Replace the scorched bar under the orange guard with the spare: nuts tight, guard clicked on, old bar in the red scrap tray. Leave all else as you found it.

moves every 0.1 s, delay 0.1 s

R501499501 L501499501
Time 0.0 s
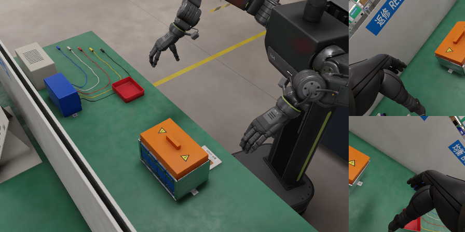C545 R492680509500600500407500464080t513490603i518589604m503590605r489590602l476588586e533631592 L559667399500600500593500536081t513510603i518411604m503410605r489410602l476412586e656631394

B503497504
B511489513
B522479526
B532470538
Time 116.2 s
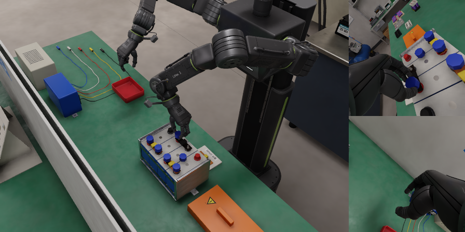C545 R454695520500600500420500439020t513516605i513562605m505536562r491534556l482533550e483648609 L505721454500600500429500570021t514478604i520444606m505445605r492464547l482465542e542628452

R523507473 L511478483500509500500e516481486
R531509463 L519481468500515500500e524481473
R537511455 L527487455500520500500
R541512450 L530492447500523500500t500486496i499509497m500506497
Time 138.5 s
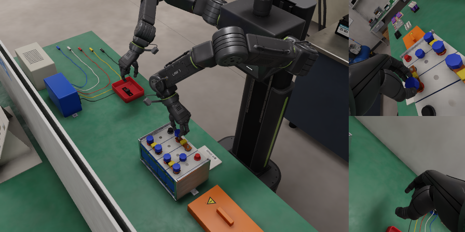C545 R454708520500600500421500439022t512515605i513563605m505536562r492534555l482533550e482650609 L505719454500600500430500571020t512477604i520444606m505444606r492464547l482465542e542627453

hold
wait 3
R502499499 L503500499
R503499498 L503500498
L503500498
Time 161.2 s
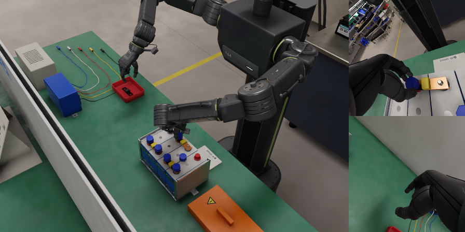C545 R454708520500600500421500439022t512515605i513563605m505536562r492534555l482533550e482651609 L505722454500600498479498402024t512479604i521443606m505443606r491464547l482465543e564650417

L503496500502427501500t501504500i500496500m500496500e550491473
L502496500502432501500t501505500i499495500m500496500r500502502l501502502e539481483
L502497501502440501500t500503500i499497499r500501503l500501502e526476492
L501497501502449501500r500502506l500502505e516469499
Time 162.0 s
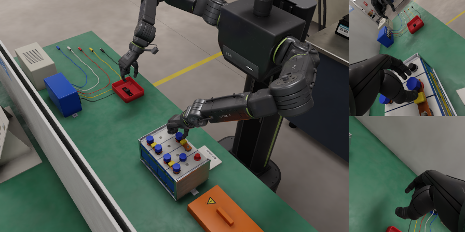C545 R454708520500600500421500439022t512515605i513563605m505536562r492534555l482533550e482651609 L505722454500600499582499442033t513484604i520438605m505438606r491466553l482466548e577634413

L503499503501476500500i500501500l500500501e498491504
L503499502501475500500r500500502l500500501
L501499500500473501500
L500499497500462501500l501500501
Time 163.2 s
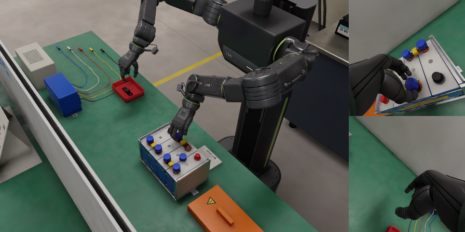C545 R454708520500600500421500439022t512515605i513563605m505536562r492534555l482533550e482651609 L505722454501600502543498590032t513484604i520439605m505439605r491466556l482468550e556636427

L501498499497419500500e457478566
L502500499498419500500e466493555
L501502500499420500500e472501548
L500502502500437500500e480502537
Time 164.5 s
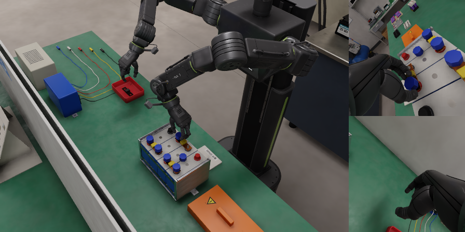C545 R454708520500600500421500439022t512515605i513563605m505536562r492534555l482533550e482651609 L505723454500600500430500571026t513480604i520442605m505441605r491466556l482468550e542630451

Lt500496500i500504500m500504500
Li500504500m500499500
Lt500499500i500499500
L501500500t500496499i499501499m500502499l500500499
Lt500491498i499504499m500506499r500500497l501500498
Lt500493498m500505499
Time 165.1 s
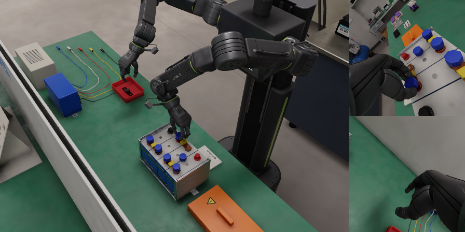C545 R454708520500600500421500439022t512515605i513563605m505536562r492534555l482533550e482651609 L505723454500600500430500572022t513477604i520443605m505442605r491466555l482468550e542630451

Lt500492498i499505499m500505499l501499498
L502500499500516500500r500500498l501500498e503501492
L502500499500538499500t501490498i499506499m500506499r500500498l501500498e509501480
L502500500500558500500m500505498r500500498l500500498e515501470
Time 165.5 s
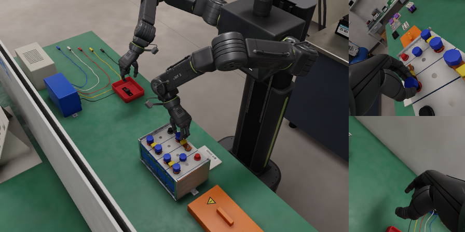C545 R454708520500600500421500439022t512515605i513563605m505536562r492534555l482533550e482651609 L505723454500600500441500581020t513477604i519444605m505444605r492466552l483467547e543630449

L501500500500569500500t500488497m500505498r500500498l500500498
L501500500500574501500t500486496m500505498r500500498l500500498
L501500501500575500500t500484495i500505498r500500498e527491467
L502500501500576500500r500499498l500499498e535504452
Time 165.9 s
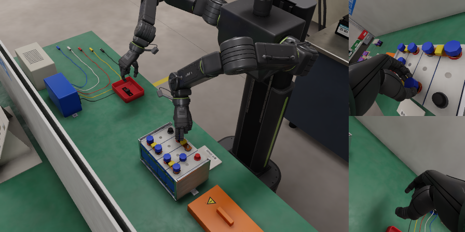C545 R454708520500600500421500439022t512515605i513563605m505536562r492534555l482533550e482651608 L505723454500600500512500599020t514478604i520446605m505445605r492466550l482467545e549627440

L502500501500576500500t500485496e545517440
L502500500500576500500e556531432
L502500500500576501500e565541433
L502500499500576501500i499505499m500506498r500499499l500499500e566540443
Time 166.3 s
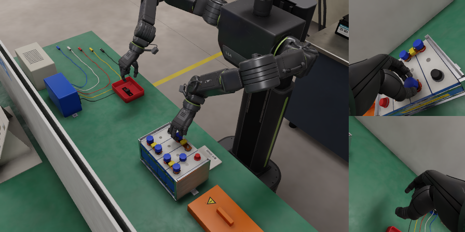C545 R454708520500600500421500439022t512515605i513563605m505536562r492534555l482533550e482651608 L505723454502600501581498559020t513477604i520445605m505444605r492466548l482466543e564634421

L502500499500575502500e560529458
L502500498500564502500e544517474
L501500498500548502500
L501500499501534502500
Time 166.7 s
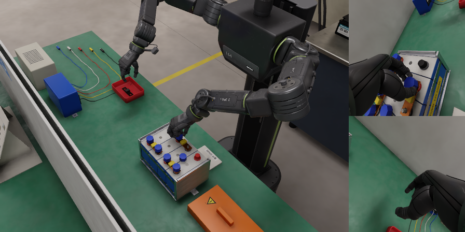C545 R454708520500600500421500439022t512515605i513563605m505536562r492534555l482533550e482651609 L506723454502600500600498491020t513476604i520445605m505444605r492465548l482465543e579641410

L500500499501526502500
L500500500501523501500
L501500500500522500500
L502500500500522500500e478465523
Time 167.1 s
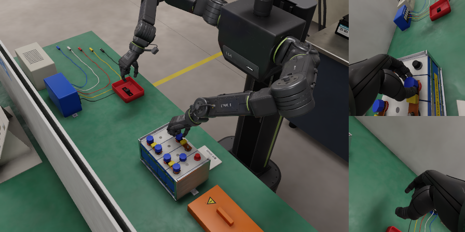C545 R454708520500600500421500439022t512515605i513563605m505536562r492534555l482533550e482651609 L506723454501600500593499464019t513476604i520445605m505444605r492465548l482465543e578635413

L499500499499523501500e494496504
L499500499500527501500
L499500499500531501500e523564473
L501500498501535500500t498485496m500505499r500499499l500499499
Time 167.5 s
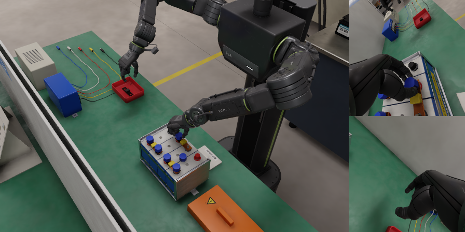C545 R455708520500600500421500439022t512515605i513563605m505536562r492534555l482533550e482651609 L506723454500600498580499440020t514478605i520446605m505445605r492465548l482465543e578639411

L501500498501541500500
L501500499501553499500
L501500500501564499500e474540509
L501500500502572499500e458527519
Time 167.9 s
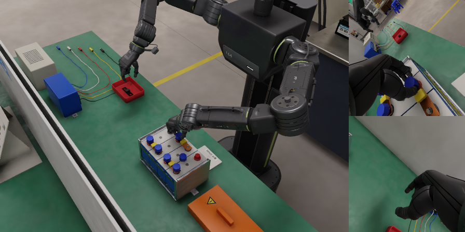C545 R455708520500600500421500439022t512515605i513563605m505536562r492534555l482533550e482651609 L506723454501600497539497408020t515476604i520444605m505444605r492464547l481464542e578655409

L500500500503574499500t496487496m500506498e449515527
L500501501503574499500e442496535
L500500501502565499500e444477540
L500499501501545500500
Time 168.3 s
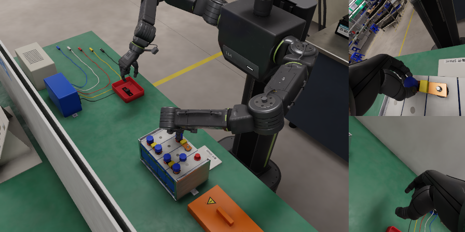C545 R454708520500600500421500439022t512515605i513563605m505536562r492534555l482533550e482650608 L506723454500600500463500407020t513477604i520445605m505444605r492464547l481464542e562656418

Le476483520
hold
hold
L501500501
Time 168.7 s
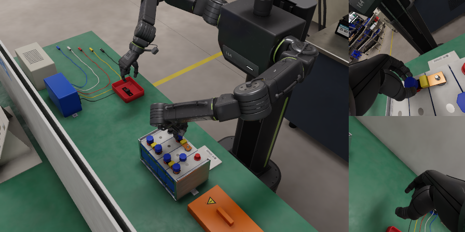C545 R454708520500600500421500439022t512515605i513563605m505536562r492534555l482533550e482651609 L505723454500600500445500417020t513477604i520445605m505444605r492464547l481464542e557651423

hold
Lt499492497i500504499m500504498
L501499501t500499500i500501500m500501500
L501498501500491500500t500501500i500499500m500499500
L501496501500469500500t500501500i500498500m500498500
L501495500500447500500t499501500i500497500m500497500
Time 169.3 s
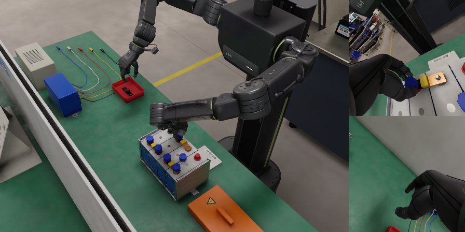C545 R454708520500600500421500439022t512515605i513563605m505536562r492534555l482533550e482651609 L505723454500600500448500414023t514479605i521444605m505443605r492464547l481464542e559651421

L502495499500431500500t499502500i500497500m500497500e551499466
L502496499501426500500t499504500i499496500m500497500e553494469
L502497500502429501500i499498500r500500501l500500501e546486477
L502497501502435501500r500501504l500501503e535478486
